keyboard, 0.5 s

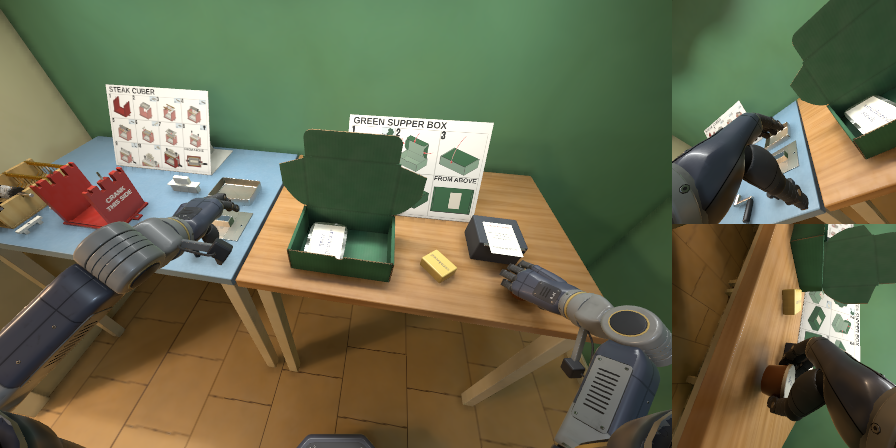R 452 557 338, 43 71 56, -79 0 61, 47, tips 16 14 124, 21 76 125, 4 77 125, -13 74 122, -28 72 109. L -233 408 381, 4 93 37, -8 38 -92, 96, tips 15 13 123, 21 -106 124, 4 -107 125, -12 -107 121, -28 -104 102. Base. Head 0 45. Camera 1458, 0 71 71, 100 0 0

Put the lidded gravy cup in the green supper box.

R> a43 r78 w5 q3 x15
